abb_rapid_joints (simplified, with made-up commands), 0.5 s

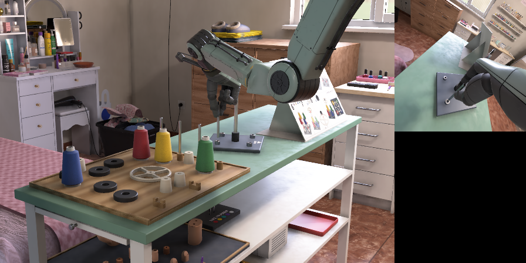R joints 16 21 86 -38 -94 79, 605 -276 123, 11 -6 -99, -16 -99 4, 0, tips 19 45 148, 22 67 150, 8 54 76, -13 52 68. Torso joints 752. Base. Camera -245 1083 464, 55 -80 -25, -82 -57 1
MoveAbsJ [15.5,20.9,86.1,-38.2,-93.6,78.5], v10, fine, tool0;
g_MoveTo 0.0;
Set_thumb [19.2,45.5,148.1];
Set_index [21.9,66.6,149.8];
Set_middle [8.0,53.7,76.0];
Set_ring [-13.4,51.5,67.7];
Set_torso [751.8];
Set_base [0.0,0.0,0.0];

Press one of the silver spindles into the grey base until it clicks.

MoveAbsJ [15.1,20.8,85.6,-38.3,-93.3,79.2], v20, fine, tool0;
g_MoveTo 0.6;
Set_thumb [23.2,58.4,144.1];
Set_index [23.9,53.4,145.0];
Set_middle [8.0,53.6,75.8];
Set_ring [-13.4,51.6,67.6];
